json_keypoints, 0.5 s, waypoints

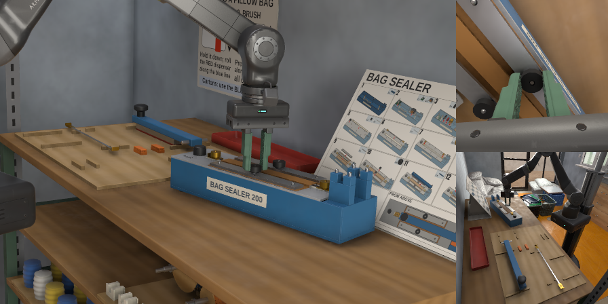R 477 -397 100, 0 0 -100, -85 53 0, 23. Base. Camera -607 -1275 461, 73 64 -24, 67 -75 4
{"arm": {"points": [477.4, -397.1, 220.1, 495.4, -408.4, 100.1, 458.7, -385.6, 100.2]}, "base": [0.0, 0.0, 0.000]}

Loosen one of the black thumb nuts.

{"arm": {"points": [477.6, -396.1, 220.1, 485.8, -391.0, 100.0, 468.5, -401.4, 100.1]}, "base": [0.1, 0.0, 0.000]}
